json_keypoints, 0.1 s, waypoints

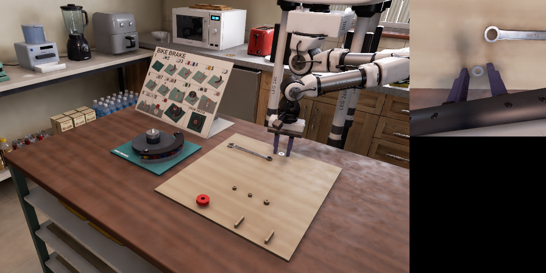R 559 72 20, 0 0 -100, 23 -97 0, 32. Base. Camera 1441 361 536, -73 -51 -46, -58 81 2
{"arm": {"points": [558.8, 71.7, 139.9, 553.0, 97.0, 19.9, 565.1, 46.7, 19.9]}, "base": [0.0, 0.0, 0.000]}

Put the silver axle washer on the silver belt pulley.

{"arm": {"points": [558.8, 71.6, 139.6, 556.6, 81.4, 19.6, 561.3, 62.0, 19.6]}}
